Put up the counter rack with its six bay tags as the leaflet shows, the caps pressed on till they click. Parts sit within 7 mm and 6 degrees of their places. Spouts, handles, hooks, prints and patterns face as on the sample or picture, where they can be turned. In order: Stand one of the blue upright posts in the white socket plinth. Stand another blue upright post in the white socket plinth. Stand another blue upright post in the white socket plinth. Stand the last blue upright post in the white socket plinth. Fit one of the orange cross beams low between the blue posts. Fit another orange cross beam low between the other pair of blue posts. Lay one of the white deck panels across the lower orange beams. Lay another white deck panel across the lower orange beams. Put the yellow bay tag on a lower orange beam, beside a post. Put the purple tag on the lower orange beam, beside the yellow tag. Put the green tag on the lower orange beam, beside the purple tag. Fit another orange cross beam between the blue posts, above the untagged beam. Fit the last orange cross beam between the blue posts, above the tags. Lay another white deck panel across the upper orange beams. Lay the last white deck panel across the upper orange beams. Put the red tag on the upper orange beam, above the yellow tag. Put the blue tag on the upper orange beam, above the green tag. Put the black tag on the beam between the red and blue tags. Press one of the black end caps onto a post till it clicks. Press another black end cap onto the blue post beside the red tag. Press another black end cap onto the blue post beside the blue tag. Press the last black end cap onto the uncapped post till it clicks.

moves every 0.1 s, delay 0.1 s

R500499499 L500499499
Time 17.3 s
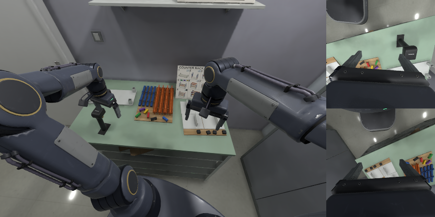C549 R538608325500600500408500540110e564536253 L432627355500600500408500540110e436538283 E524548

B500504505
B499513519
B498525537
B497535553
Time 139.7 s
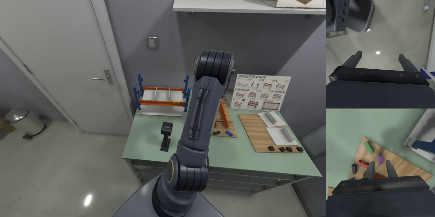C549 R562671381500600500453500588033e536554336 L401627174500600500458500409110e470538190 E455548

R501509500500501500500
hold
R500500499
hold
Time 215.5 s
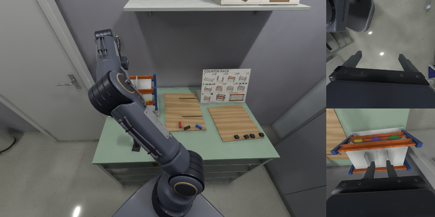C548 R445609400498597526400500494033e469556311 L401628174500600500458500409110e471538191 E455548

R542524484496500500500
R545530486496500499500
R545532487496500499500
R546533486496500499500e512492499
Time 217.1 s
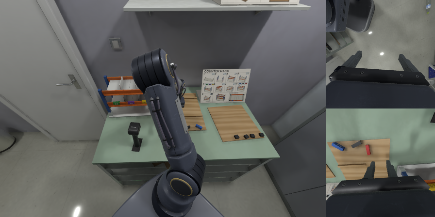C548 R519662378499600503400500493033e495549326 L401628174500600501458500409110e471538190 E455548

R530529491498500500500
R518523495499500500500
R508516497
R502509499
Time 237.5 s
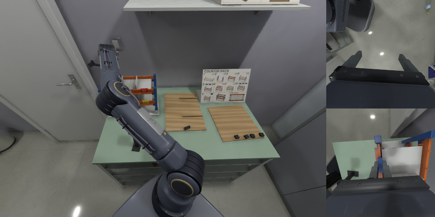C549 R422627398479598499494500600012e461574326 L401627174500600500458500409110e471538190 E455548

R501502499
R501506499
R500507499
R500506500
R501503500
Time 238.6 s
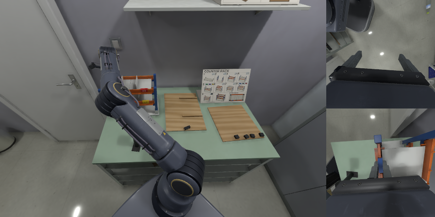C548 R422630399479598499494499600012e460575325 L401628174500600500458500409110e471538191 E455548

hold
R501500499
hold
R501495499
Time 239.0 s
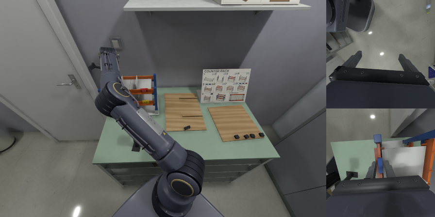C548 R422630398479598499494500600025e460575325 L401627174500600500458500409110e471538190 E455548

R501489500
R503480499500501500500
R505471499499503500500
R510465497498506499500
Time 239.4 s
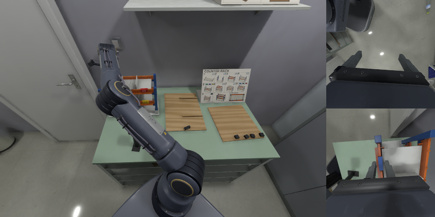C548 R423623398479598499496500600025e462572326 L401627174500600500458500409110e471538190 E455548

R517466495496508499500
R524474492495508499508e507488496
R532486491495508499500
R537501489496506498500
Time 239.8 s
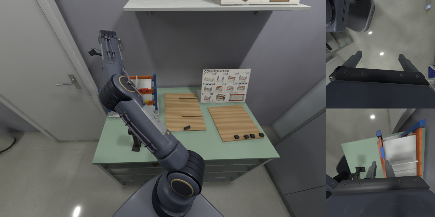C548 R432613396480598495507506600025e466567324 L401628174500600500458500409110e471538190 E455548

R543514488496503498500
R547521487496502498500
R547524487496501498500
R547525487497501498500e502493492
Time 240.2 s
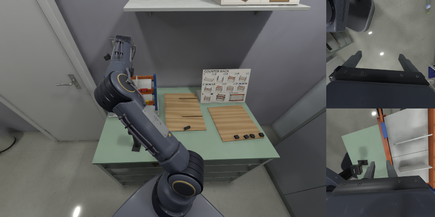C548 R451620391482598491511512599033e468561318 L401628174500600500458500409110e471538190 E455548

R547525487497501497500
R548524487497501497500
R549524486497500498500
R548525486498498498500
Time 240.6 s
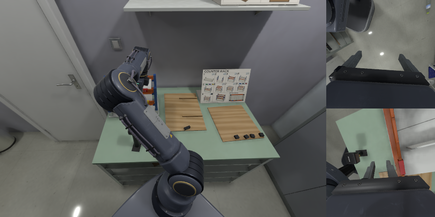C548 R473633384485598486512516598033e470558317 L401628174500600500458500409110e471538190 E455548

R547524488499496498500e505499504
R547525488500494497500
R548525488501493497500
R548524488503491498500
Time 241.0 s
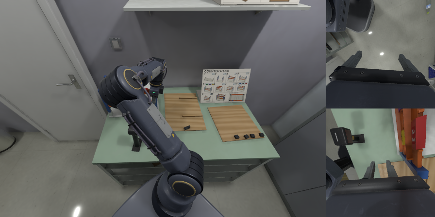C548 R491642380490598485505515599033e473557320 L401628174500600500458500409110e471538190 E455548

R548524488504489498500
R548525488504487498500
R547525489505486498500e515497511
R547525489505486498500
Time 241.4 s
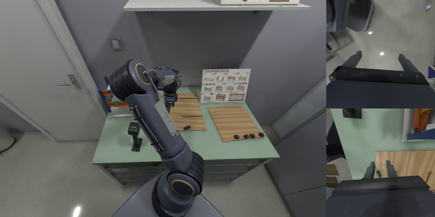C548 R510653376494599490488509599033e480555324 L401628174500600500458500409110e471538190 E455548

R547525489505485498500
R547524489505485498500
R547524489505486498500
R541524491505488498500
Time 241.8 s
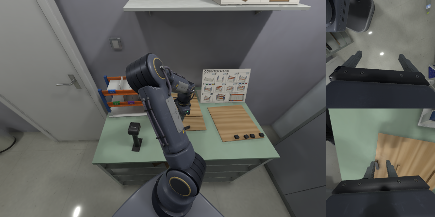C548 R530664371498600497467503595033e492553331 L401628174500600500458500409110e471538190 E455548

R530523493504491498500
R518520495502494499500
R507514498
R501508499
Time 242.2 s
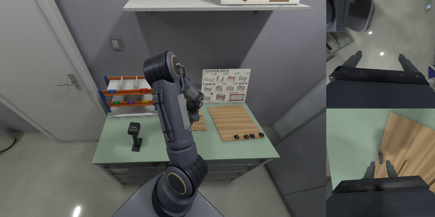C549 R539672369499600500459500591033e499555336 L401628174500600500458500409110e471538190 E455548

hold
hold
R500500500
hold
hold
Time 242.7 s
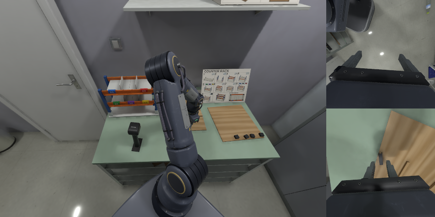C548 R539673369500600500459500591033e500556337 L401628174500600500458500409110e471538190 E455548

hold
R500503499
R500508500
R500514500
R500517500e500511512
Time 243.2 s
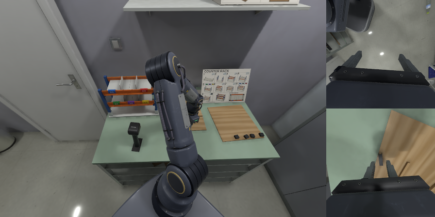C548 R539676369500600500459500591033e500557339 L401628174500600500458500409110e471538191 E455548

R500519499
R500517500500500500467
R500512500
R500507499
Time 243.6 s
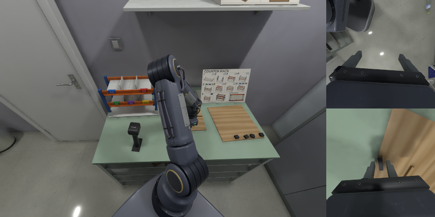C549 R539684369500600499459500591032e501562344 L401628174500600500458500409110e471538190 E455548

R500503499
hold
hold
R500494500
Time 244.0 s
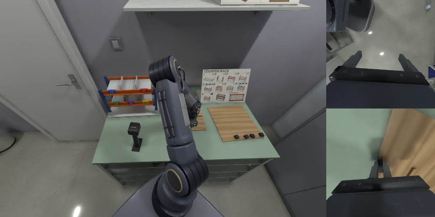C548 R539685369500600500459500591012e501563345 L401628174500600500458500409110e471538190 E455548

R500486500
R497475501501501500500
R492467502
R481464505500502500500
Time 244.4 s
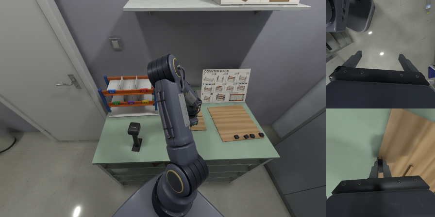C549 R538678370500600501460499592012e499557338 L401628174500600500458500409110e471538190 E455548

R470464509499504500500e470488473
R462465512500505500500e466493472
R457465514500505500500
R456465515500505500500
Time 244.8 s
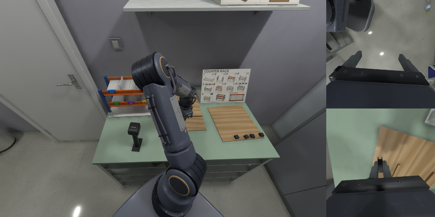C548 R525662374500600501465499594012e486553326 L401628174500600500458500409110e471538190 E455548

R456466515500505500500
R456467515500505500500
R456466515500505500500
R457466514500505500500
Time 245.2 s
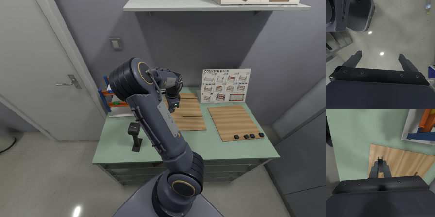C548 R506648380500600500472500596012e477552316 L401628174500600500458500409110e471538191 E455548

R456466514500505500500
R456465514500505500500e485507491
R456466514500505501500e486508496
R456468515500505501500
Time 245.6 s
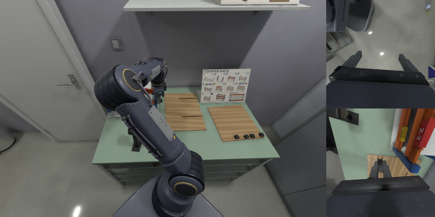C548 R485632387500600500480500598012e470555312 L401628174500600500458500409110e471538191 E455548

R455470515500505501500
R454476515500505500500
R452481516500505500500
R450489517500505501500
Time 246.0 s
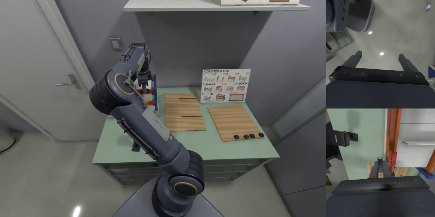C548 R468622393501600500487500599012e466560316 L401628174500600500458500409110e471538191 E455548

R450494517501505501500
R459502514501504501500e491523518
R470508510
R484511505500501501500
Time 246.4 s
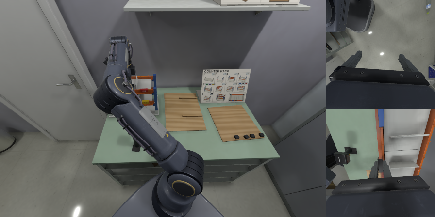C549 R447621399500600500493500600012e463569323 L401627174500600500458500409110e471538190 E455548

R495510502
R501506500
hold
hold
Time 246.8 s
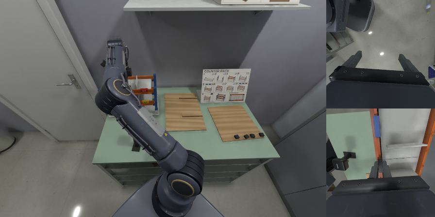C548 R446624400500600500494500600012e462570324 L401627174500600500458500409110e471538190 E455548

hold
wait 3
R501501499
R501503499
R501505499
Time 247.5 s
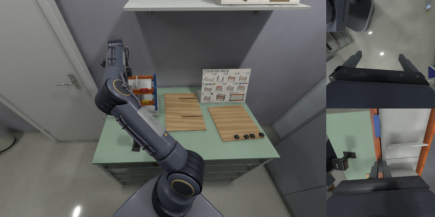C548 R446625400500600500494500600012e462570323 L401627174500600500458500409110e471538190 E455548

R500506500
R500506500
R501504500
hold
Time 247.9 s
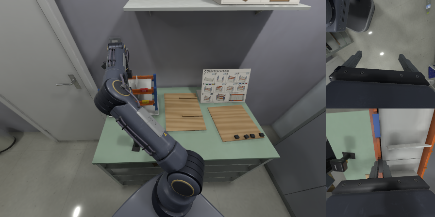C549 R446627400500600500494500600012e462571323 L401627174500600500458500409110e471538190 E455548

hold
hold
R501503499
R501506499
R500507499
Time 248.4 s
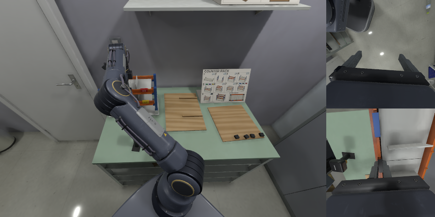C548 R446629400500600500493500600012e461571323 L401627174500600500458500409110e471538190 E455548

R500506500
R501504500
hold
hold
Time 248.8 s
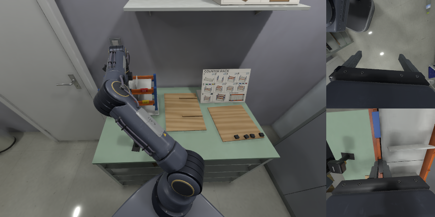C548 R446630400499600500493500600012e461571323 L401628174500600500458500409110e471538191 E455548

hold
R501501499500501500513
hold
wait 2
R501499500
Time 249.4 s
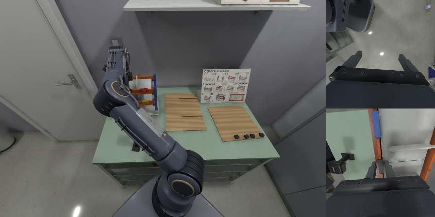C549 R446631400499600500494500600025e461571323 L401627174500600500458500409110e471538190 E455548

hold
R501495500
R501489499
R506483497
R515480493
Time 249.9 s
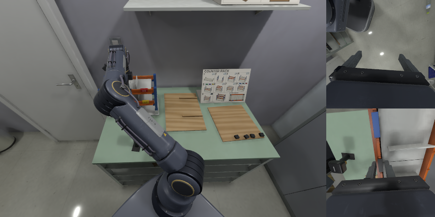C549 R446628400499600500494500600025e462570323 L401627174500600500458500409110e471538190 E455548

R528481488500500499500e504483485
R542485482e504479479
R549490478500500498518
R551493477
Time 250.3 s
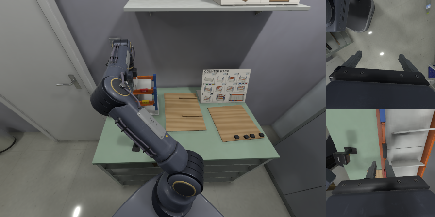C548 R462621393501600501494499600025e465561314 L401628174500600500458500409110e471538190 E455548

R551493477500500498500
R553492476
R552492477500501498500e514483482
R552492477500501498500e513485484
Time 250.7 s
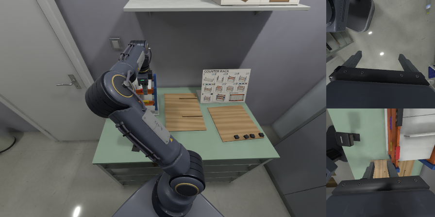C548 R481619385502600501494499600043e471552306 L401628174500600500458500409110e471538191 E455548

R553492476
R552492477500500498500
R553492477
R550492478499501498500
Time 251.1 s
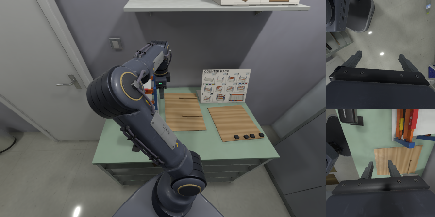C548 R503615375504600501495499600043e479545300 L401628174500600500458500409110e471538191 E455548

R551492477499501497500
R552492477
R551493478500500498500
R552494478500500498500
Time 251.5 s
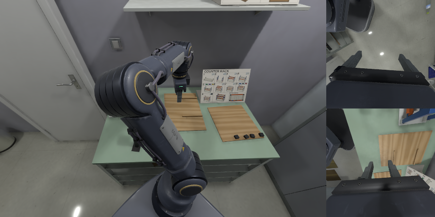C548 R527612364507600501496500600043e486541296 L401628174500600500458500409110e471538191 E455548

R551496480500500498500
R551499483500501498500
R551505486500501498500
R550509489
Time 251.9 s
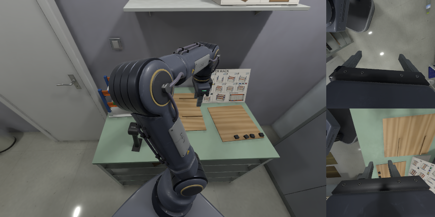C548 R546612358509600501496500600043e494538298 L401628174500600500458500409110e471538191 E455548

R550513491500500498500
R549517494500500498500
R549521497500501498500
R548524500500501498500
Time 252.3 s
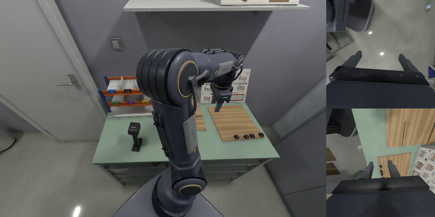C548 R569619354511599501497500600043e508536304 L401628174500600501458500409110e470538191 E455548

R549527501500500497500
R548528501
R548528502501501498500
R548528502501501498500
